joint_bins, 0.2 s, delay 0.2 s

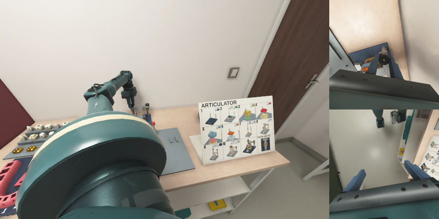R joints 137 37 -105 100 -51 98 -119, 389 -148 372, 0 0 -100, 0 100 0, 110. L joints -42 84 50 41 81 -92 -102, 213 791 118, 0 0 -100, 75 66 0, 29. Torso joints 424. Base. Head 60 32. Camera 74 77 513, 42 73 -53, 86 -50 0

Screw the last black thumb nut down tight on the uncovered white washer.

128 128 128 128 128 128 128 255 128 128 128 128 128 128 128 102 128 128 128 128 128 128
